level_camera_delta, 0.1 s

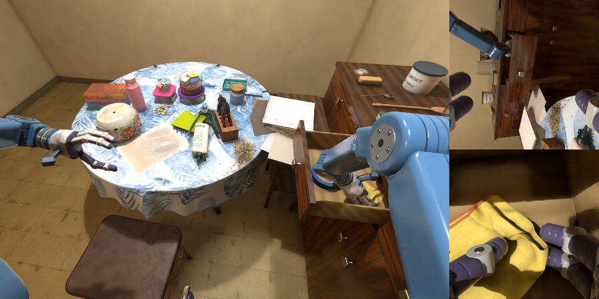R 481 653 362, 74 66 -11, -15 2 -99, 28, tips 0 -23 145, 12 22 146, -12 22 146. L -322 454 385, 95 28 -14, -28 96 -4, 91, tips 0 55 146, 12 -54 147, -12 -54 147. Head 9 47. Camera 1511, 0 74 67, 100 0 0

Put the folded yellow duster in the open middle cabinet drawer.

R491488501500500500502t500499500i500502500m500502500 L500500500500500500501t500500500i500500500m500500500 E499500
